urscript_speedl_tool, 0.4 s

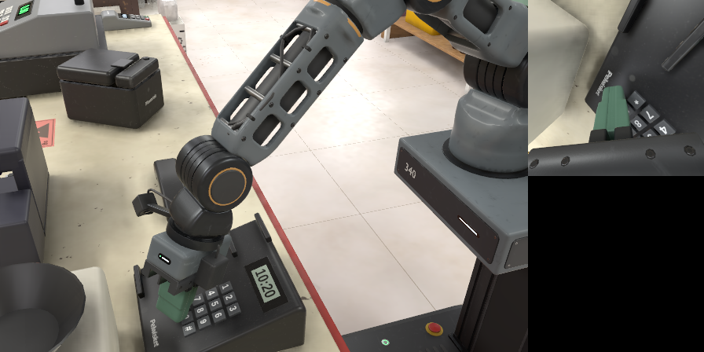R -116 493 463, -31 93 -21, 50 34 80, 0. Camera 1397, 0 54 84, 100 0 0

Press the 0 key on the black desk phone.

speedl(in_tool([0.011, -0.011, -0.023, 0.00, 0.00, 0.00]), a=5)
rq_move(255)
